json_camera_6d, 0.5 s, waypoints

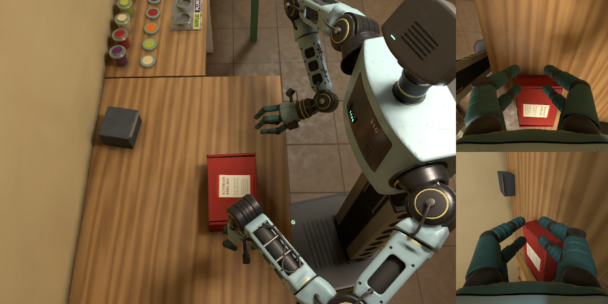R 108 -91 1388, -85 27 45, 52 37 77, 20, tips 19 -18 131, 19 18 131, -19 18 131, -19 -18 131. L 43 244 1176, 2 47 88, -100 4 0, 36, tips 19 26 131, 19 -26 131, -19 -26 131, -19 26 131. Base. Camera 2184, -3 -46 -89
{"right": {"position": [0.108, -0.091, 1.388], "rotation": [-0.043, -0.888, 0.458, 0.523, 0.371, 0.767], "gripper": 0.020, "thumb": [0.019, -0.018, 0.131], "index": [0.019, 0.018, 0.131], "middle": [-0.019, 0.018, 0.131], "ring": [-0.019, -0.018, 0.131]}, "left": {"position": [0.043, 0.244, 1.176], "rotation": [0.034, 0.882, -0.471, -0.999, 0.039, 0.000], "gripper": 0.036, "thumb": [0.019, 0.026, 0.131], "index": [0.019, -0.026, 0.131], "middle": [-0.019, -0.026, 0.131], "ring": [-0.019, 0.026, 0.131]}, "base": [0.000, 0.000, 0.000]}

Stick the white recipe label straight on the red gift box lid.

{"right": {"position": [0.104, -0.105, 1.394], "rotation": [-0.043, -0.888, 0.458, 0.523, 0.371, 0.767], "gripper": 0.040, "thumb": [0.019, -0.030, 0.131], "index": [0.019, 0.030, 0.131], "middle": [-0.019, 0.030, 0.131], "ring": [-0.019, -0.030, 0.131]}, "left": {"position": [0.048, 0.250, 1.165], "rotation": [0.034, 0.881, -0.471, -0.999, 0.039, 0.000], "gripper": 0.054, "thumb": [0.019, 0.037, 0.131], "index": [0.019, -0.037, 0.131], "middle": [-0.019, -0.037, 0.131], "ring": [-0.019, 0.037, 0.131]}, "base": [0.000, 0.000, 0.000]}
